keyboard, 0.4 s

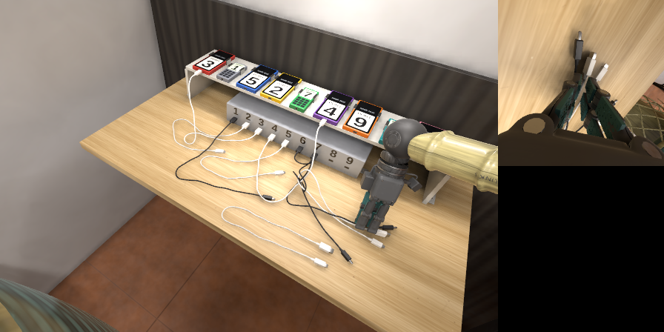R 336 602 377, -11 93 -34, -29 -36 -89, 11. Camera 1427, 4 73 68, 100 -6 0

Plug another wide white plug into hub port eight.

> a1 f1 s1 x11
